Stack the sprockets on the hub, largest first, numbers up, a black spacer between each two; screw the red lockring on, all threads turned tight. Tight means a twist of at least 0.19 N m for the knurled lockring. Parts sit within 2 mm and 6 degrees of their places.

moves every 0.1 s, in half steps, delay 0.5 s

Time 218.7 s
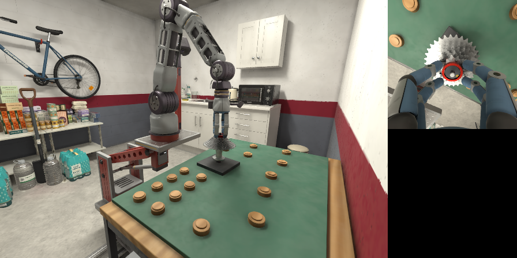C514 R526548426500600500496500400036t519475646i518526647m482526646r482475646e475418468

Rt500501500i500498500m500499500r500501500
Rt500505500i500495500m500495500r500504500
Rt500508500i500491500m500492500r500508500
Rt500504500i500495500m500494500r500506500
Rt500499500i500500499m500495500
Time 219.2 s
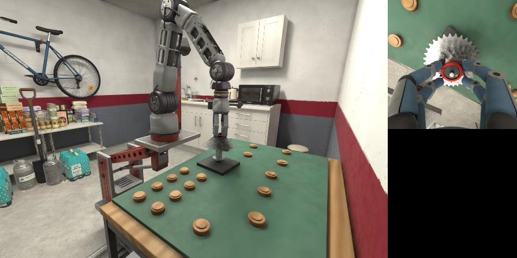C514 R525549426500600500496500400036t519474646i518526647m482526646r482475646e475418468

Rt500501500i500497499m500498500r500499500
Rt500506498i500490497m500494498r500506498
Rt500510497i500486496m500490496r500511496
R500500500500502500500t500506498i500492498m500494498r500507498
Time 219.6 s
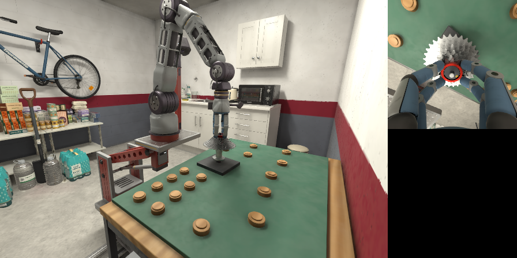C514 R525549426500600500496500400029t519479647i518524647m482521646r482479646e476418467

R500500500500512500500t500506498i500492497m500493497r500507498
R500498500500524500500t500507498i500490497m500491497r500508498
R500498500500530500500
R500498500500528500500t499508498
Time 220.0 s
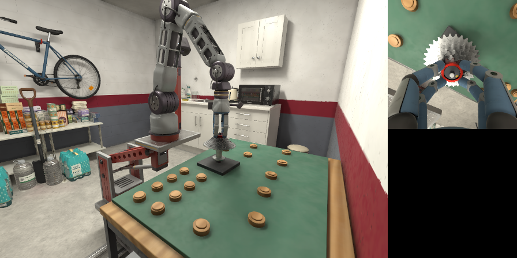C514 R525549426500600500496500400024t519480646i518520646m482518646r482481646e476418467

R500500500500518500500
hold
R498500499500502500500
Rt500508497i500489497m500490497r500509497
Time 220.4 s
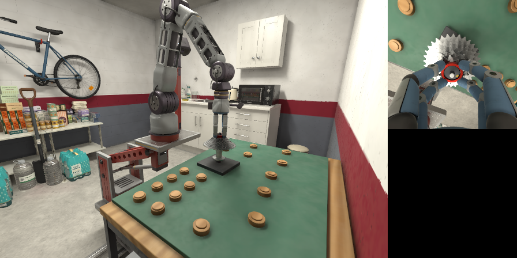C514 R525549426500600500485500401023t519481646i518519646m482517646r482483646e476418467

R500500500500504500500t500510496i500487495m500488495r500512495
R500500500500520500500t500512496i500485495m500487495r500514495
R500498500500538500500t500509497i500488496m500489496r500511496
R498498499500550500500t500507497i500491497m500492497r500508497
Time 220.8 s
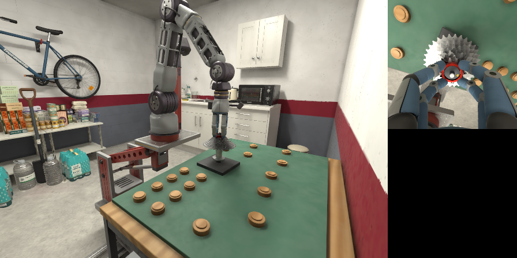C514 R525549426500600500475500403023t519481646i518519646m482517646r482483646e476418467

R500498500500548500500
R500498500500532500500t499508497i500490497m500491497r500509497
Ri500491497m500492497r500509497
hold
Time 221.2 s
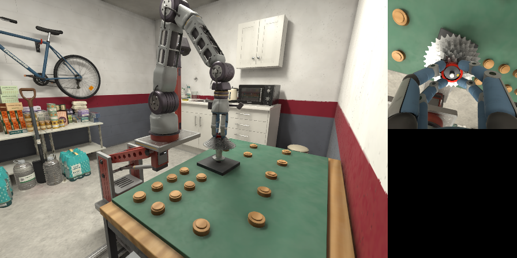C514 R525549426500600501466501406021t519481646i518518646m482516645r482483645e476418467

Ri500490496m500491497
R498500499500502500500i500491497m500492497
R498500499500520500500
R500498500500538500500i500490497m500491497
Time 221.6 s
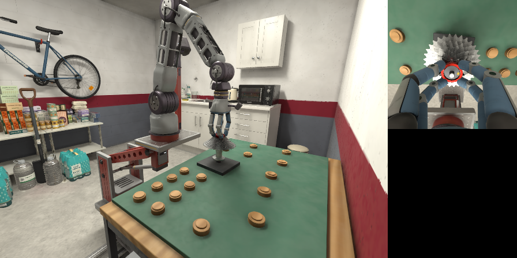C514 R525549426500600501442500418022t519481646i518519646m482516646r482483646e476418467

R500498500500550500500t500510497i500488496m500490496r500511496
R500498500500548500500t500511496i500487495m500488495r500513495
R498498499500532500500t500512496i500486495m500487495
hold
hold
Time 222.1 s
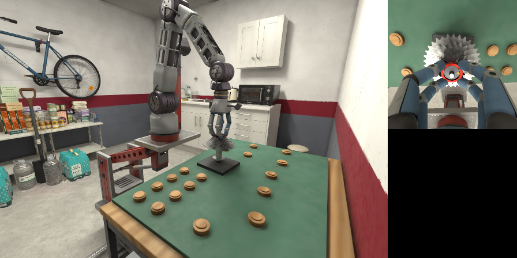C514 R525549426500600500435500424022t519481646i518519646m482516646r482483646e476418467

Rm500489496
R501500498500502500500
R501500498500512500500
R499498497500522500500
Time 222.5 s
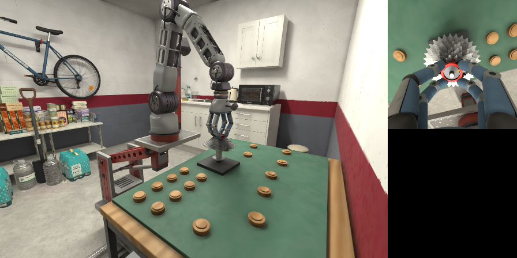C514 R525549426500600500418500443022t519480646i518518646m482516645r482483645e475418468

R499498497500528500500
R499498497500528500500
R501500498500520500500
hold
hold
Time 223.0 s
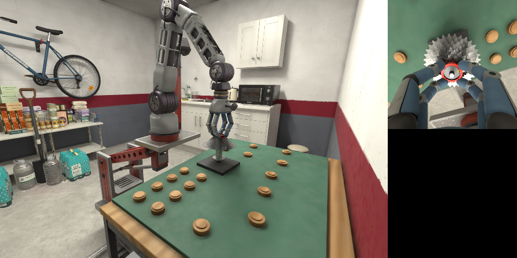C514 R525549427500600500415500448022t519480646i518518646m482515645r482484645e476418468

Rt500510496i500489496m500493497r500508497
R500498496500500500500t500503499i500496499m500497499r500503499
Rt500499500i500501500m500501500r500499500
R499500497500498500500
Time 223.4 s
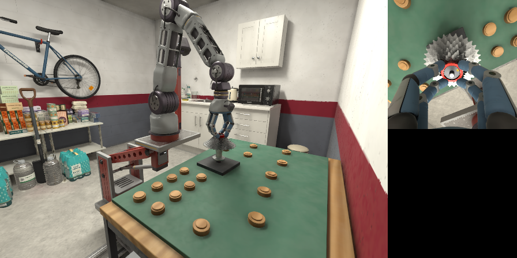C514 R525549427500600500408500461022t519480647i518518646m482515645r482484645e476418468

Ri500501500m500501500
Rt500500499i500501500m500501500r500499500
Rt499501500m500503502r500499501
Rm500502501
Rt500509498i500489497m500491497r500509497
Rt500516494i500479492m500480491r500520492
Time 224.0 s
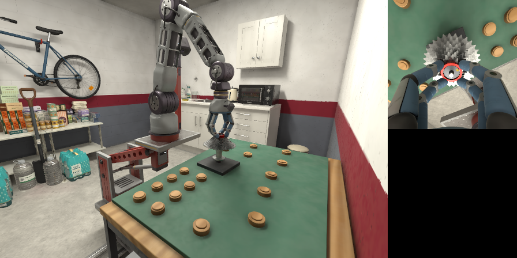C514 R525549427500600501408500460026t519477647i518520646m482516645r482483646e475418468

R501502498500502500500t500521491i500473488m500474487r500527487
R501500498500510500500m500479490r500525488
R500500496500520500500m500480491
R500500496498524499500r500523489
R500500496498524499500m500481492
R500500496500518500500
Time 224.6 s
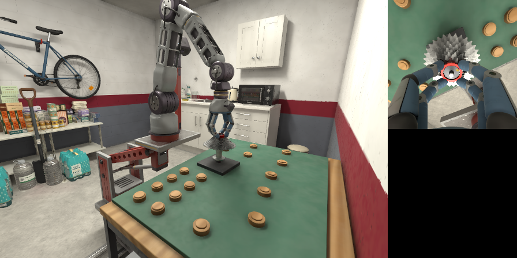C514 R525549427500600501408500460023t519479647i518518646m482514645r482483646e475418468

hold
hold
R500500496t499514494i500481492m500486494r500517492
Rt500505498i500493498m500495498r500506498
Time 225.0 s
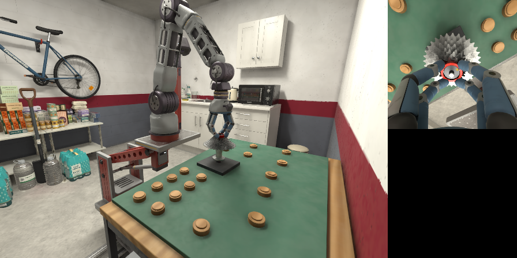C514 R525549427500600501405500470022t519480646i518518645m482512644r482485645e476418468

Rt500499500i500501500m500501500r500499500
hold
Ri500501500
Rt500500499i500501500m500501500r500500499
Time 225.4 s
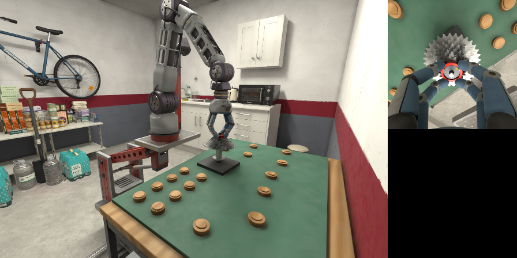C514 R525549427500600501403500477022t519480646i518517645m482512644r482485645e476418467

Rt500498500i500503500m500503500r500498500
Rt500493500i500508500m500511501r500490500
Rt499490500i500512500m500517501r500485501
Ri500510501m500515502r500485501
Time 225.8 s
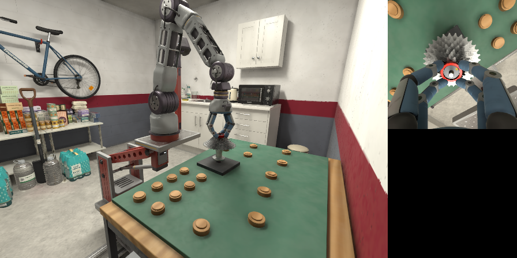C514 R525549427500600501403500478026t519477646i518519646m482514645r482483646e476418468

Rt499498500i500505501m500508501r500493501
Rt500502501i500501501m500502501r500499501
Ri500499500r500502500
Rt500502500
